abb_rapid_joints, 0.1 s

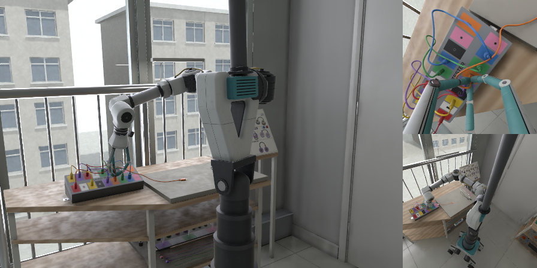R joints 97 13 -109 84 -105 69 89, 608 54 95, 34 -3 -94, -92 21 -34, 1, tips 0 -4 200, 7 4 200, -8 5 200. Torso joints 345. Base. Camera -628 870 533, 65 -74 -18, -75 -66 -1
MoveAbsJ [97.0,12.7,-108.8,83.7,-104.6,68.8,88.5], vmax, fine, tool0;
g_MoveTo 1.5;
Set_thumb [0.0,-4.3,199.7];
Set_index [7.1,4.4,199.6];
Set_middle [-7.6,4.6,200.1];
Set_torso [345.4];
Set_base [0.0,0.0,0.0];

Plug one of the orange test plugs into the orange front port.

MoveAbsJ [96.1,12.9,-109.3,82.8,-105.1,67.9,87.9], vmax, fine, tool0;
g_MoveTo 0.0;
Set_thumb [0.0,4.8,196.3];
Set_index [-4.9,-2.6,194.6];
Set_middle [5.4,-3.4,194.1];
Set_base [0.1,0.0,0.0];
